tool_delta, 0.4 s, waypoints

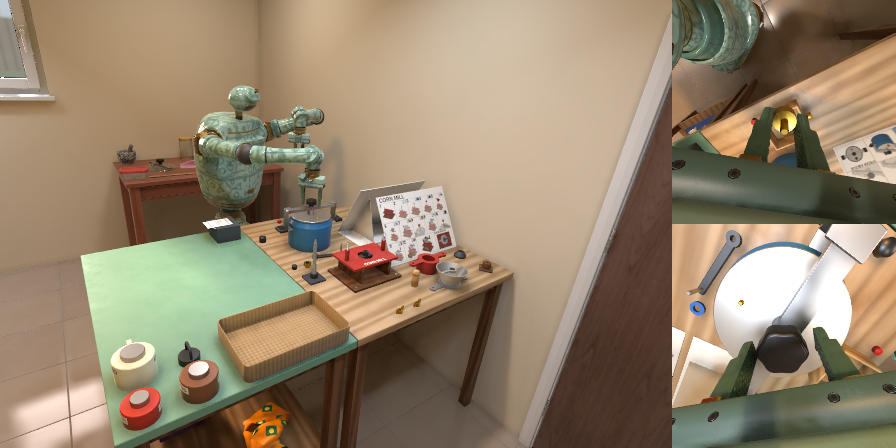R -74 577 1598, 0 100 1, -98 0 20, 62. L -168 470 2007, 0 100 0, 100 0 -9, 24. Base. Camera 782, 3 39 92, 100 -6 0

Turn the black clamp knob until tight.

R500500499500500394500 L500500500500500500477 B500500500
